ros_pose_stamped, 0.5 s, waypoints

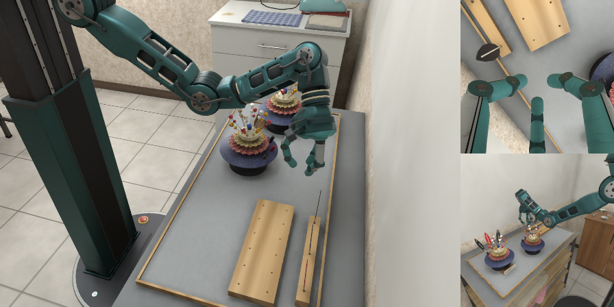R 618 -38 144, -5 -7 -100, -55 84 -3, 32, tips 0 -24 153, 21 12 152, -21 12 153. Base. Camera 638 -674 675, -24 74 -63, 95 30 -1
pose: {position: {x: 0.6179, y: -0.0383, z: 0.1440}, orientation: {x: 0.284, y: -0.958, z: 0.027, w: 0.034}}
gripper: {position: 0.0320}
thumb: {thumb_x: 0.0000, thumb_y: -0.0243, thumb_z: 0.1527}
index: {index_x: 0.0211, index_y: 0.0122, index_z: 0.1525}
middle: {middle_x: -0.0211, middle_y: 0.0122, middle_z: 0.1526}
base: {forward: 0.0000, left: 0.0000, turn_left: 0.000}

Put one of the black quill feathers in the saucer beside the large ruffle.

pose: {position: {x: 0.6585, y: -0.0321, z: 0.1306}, orientation: {x: 0.271, y: -0.962, z: 0.026, w: 0.026}}
gripper: {position: 0.0323}
thumb: {thumb_x: 0.0000, thumb_y: -0.0239, thumb_z: 0.1526}
index: {index_x: 0.0215, index_y: 0.0125, index_z: 0.1525}
middle: {middle_x: -0.0211, middle_y: 0.0123, middle_z: 0.1526}
base: {forward: -0.0001, left: 0.0000, turn_left: 0.000}
